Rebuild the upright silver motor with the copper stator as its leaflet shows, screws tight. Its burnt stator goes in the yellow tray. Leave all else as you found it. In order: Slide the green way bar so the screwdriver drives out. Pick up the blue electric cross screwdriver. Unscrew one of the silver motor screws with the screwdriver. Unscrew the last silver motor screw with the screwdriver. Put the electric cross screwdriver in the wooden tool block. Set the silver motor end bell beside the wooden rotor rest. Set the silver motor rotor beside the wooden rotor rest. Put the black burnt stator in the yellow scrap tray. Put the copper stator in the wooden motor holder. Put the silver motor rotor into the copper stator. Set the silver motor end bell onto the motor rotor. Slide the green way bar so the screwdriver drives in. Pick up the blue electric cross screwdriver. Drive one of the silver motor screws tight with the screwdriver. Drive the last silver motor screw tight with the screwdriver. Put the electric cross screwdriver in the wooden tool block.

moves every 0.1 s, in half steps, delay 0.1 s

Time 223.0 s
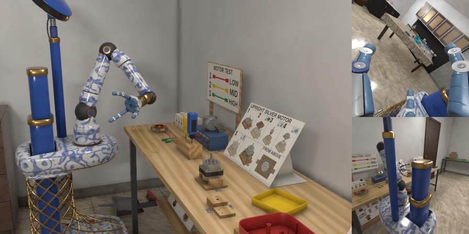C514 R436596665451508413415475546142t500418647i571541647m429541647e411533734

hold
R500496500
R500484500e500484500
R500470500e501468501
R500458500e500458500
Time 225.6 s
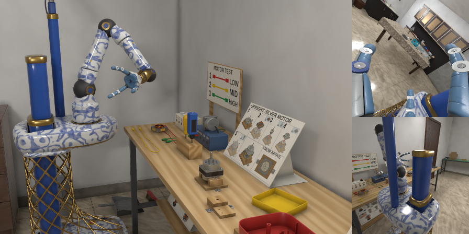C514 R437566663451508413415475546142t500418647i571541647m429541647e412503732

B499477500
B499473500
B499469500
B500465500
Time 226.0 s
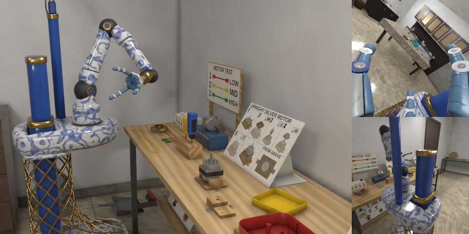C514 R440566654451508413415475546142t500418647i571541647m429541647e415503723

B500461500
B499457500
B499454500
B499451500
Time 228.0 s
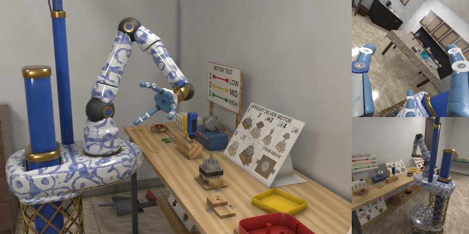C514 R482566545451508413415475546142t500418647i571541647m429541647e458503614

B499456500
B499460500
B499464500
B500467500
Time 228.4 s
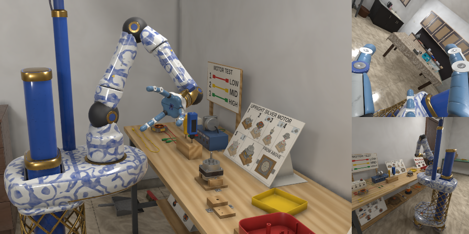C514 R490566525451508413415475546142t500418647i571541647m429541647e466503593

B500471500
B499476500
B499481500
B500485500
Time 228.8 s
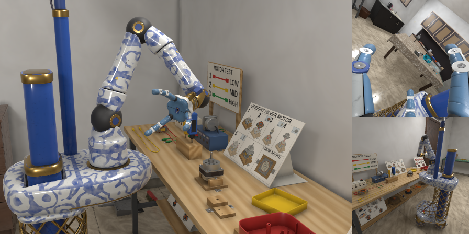C514 R494566515451508413415475546142t500418647i571541647m429541647e469503584

B500490500
B500495500
hold
hold
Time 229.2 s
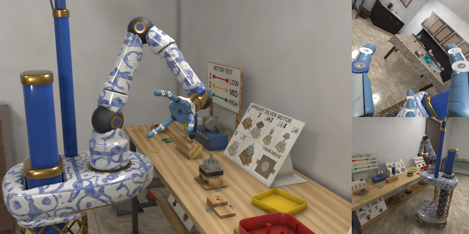C514 R496566510451508413415475546142t500418647i571541647m429541647e471503580

hold
hold
R501502501
R510508513503502494500
R524522533509504483500
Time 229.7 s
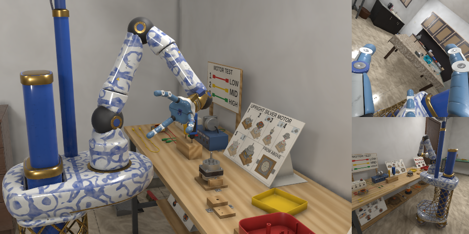C514 R496567511451508413415475546142t500418647i571541647m429541647e471503580

R540542558514506472500
R560560587522510465500e524516519
R575576620532514458500e529520522
R583590657542518454500e531524526
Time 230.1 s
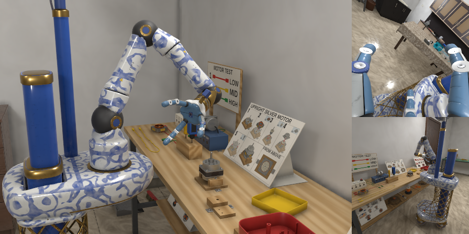C514 R507578527450530419413489549142t500418647i571541647m429541647e475506584

R585598696553520454500e534528529
R583598732563524458500e535532527
R572584760570528465500e536534526
R555560776574530475500e535534522
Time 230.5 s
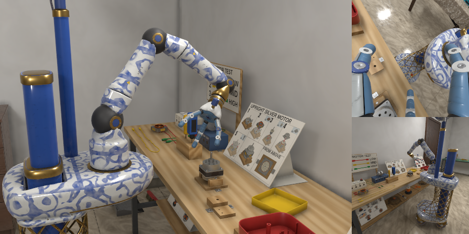C514 R527603582457577454421492561142t500418647i571541647m429541647e485515592

R535528779578530485500
R519498763576530495500
R506472732569526502500
R498456689561522508500
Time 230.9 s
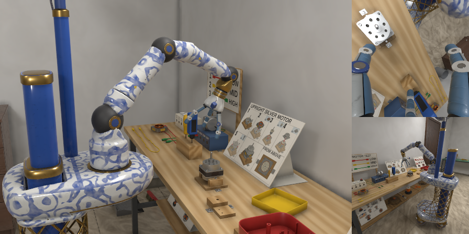C514 R532605634457590501431466565142t500418647i571541647m429541647e490521596

R494452643548518509500
R496464590532514507500
R498480544518508504500
R500492514
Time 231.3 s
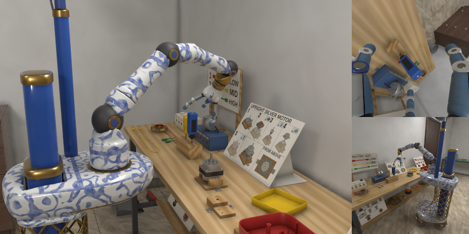C514 R531596662454583531441445559142t500418647i571541647m429541647e494525598

R501498501504502501500
R500498500
hold
hold
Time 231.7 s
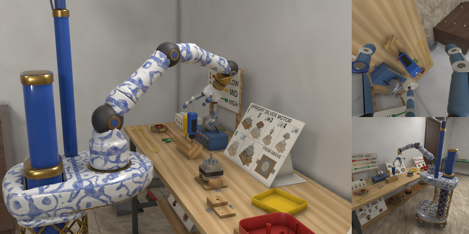C514 R531596663453582534442443558142t500418647i571541647m429541647e494525598

R501508501t500502500i498499500m502499500
R503520503t500508500i493496500m507496500
R503536509t500512500i490494500m510494500
R504552513t500511500i490494500m510494500
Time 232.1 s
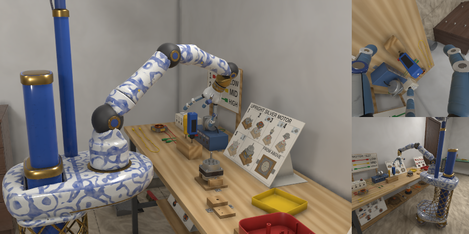C514 R532600664453582534442443558133t500425647i564537647m436537647e495527599

R508570517t500509500i491495500m509495500
R511582520t500506500i497498500m503498500
R507584521t500505500i497498500m503498500
R504580521t500504500i497498500m503498500e512546527
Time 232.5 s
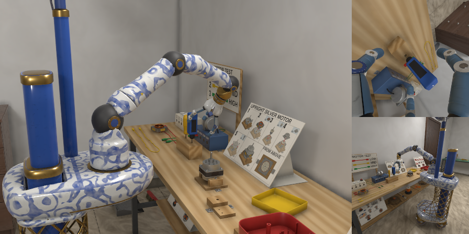C514 R534615668453582533442443558116t500435647i557533647m443533647e499534602

R500570523t500500501i491495501m509495501
R494560525t500497500i499500500m501500500
R490548524t500500499i500500499m500500499
R488540520t500511500i488493500m512493500
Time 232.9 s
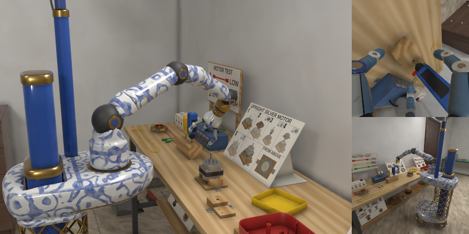C514 R533630673453582534442443558108t500435647i552530647m447530647e502544607

R490530515t500502499i501500499m500500499
R494520511t500500499i502501500m498501500
R497510506t500496499
Rt500499500
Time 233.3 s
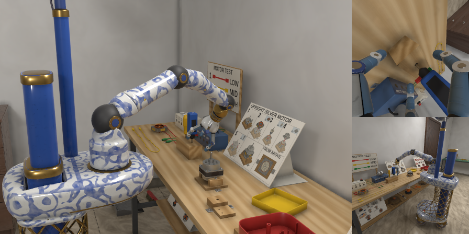C514 R531636676453582534442443558106t500438646i553530647m448530647e502549610

hold
hold
hold
R493500496
R487500493
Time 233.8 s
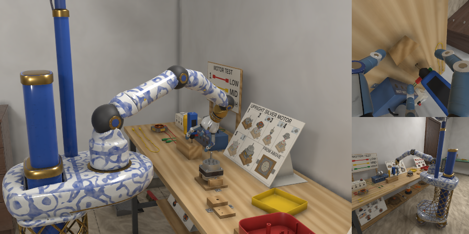C514 R531636676454582534442443558108t500438646i553531647m446531647e502548610

R483500491
R483500491
R483498491
R483498494500498500500
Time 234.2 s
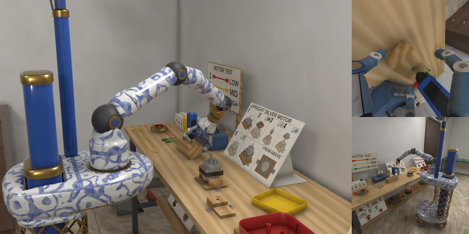C514 R528637674454582534442443558108t500438646i553531647m445531647e501545609

R484500496
R487500496m505501500
hold
R499500499
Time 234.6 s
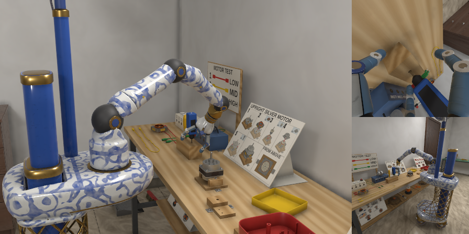C514 R525636674454582534442443558109t500438646i553531647m444531646e500542608

hold
Rm504501500
R500498500m505501501
R508496500
R518492499m505501501
R527474490m504500500
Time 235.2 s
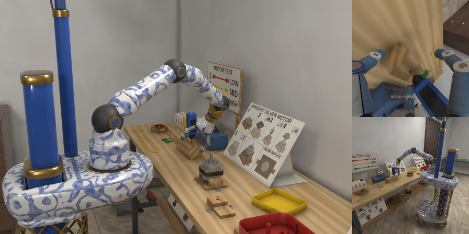C514 R526636674453582534442443558108t500438647i553531647m446531647e500543608

R530450482499502499500t500502500i498499500m502498500
R521426482494506494500t500505500i496498500m503496500
R510410485490510490500m503496500
R500408497483514486500i496498500m503497500e448438501
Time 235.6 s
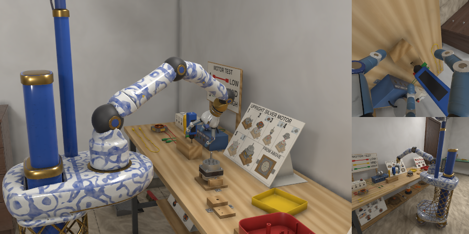C514 R531626671456583533442445560103t500440646i552530647m450530647e499538606

R493412510480518483500t500502500i496498500m503498500e439446512
R488420517479520481500t500502500i496498500
R487428518476520481500t500505500i495497500m504498500
R484444524476520481500t500510500i491495500m508495500
